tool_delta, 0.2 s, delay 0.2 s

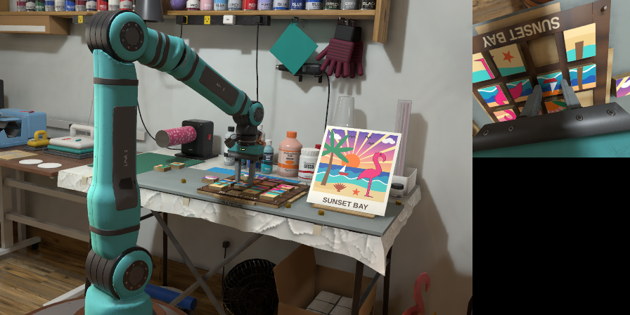R 46 381 1587, 0 100 0, -88 0 47, 38. Camera 440, 1 19 98, 100 -5 0

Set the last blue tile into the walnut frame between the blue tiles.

R500500499500500500514
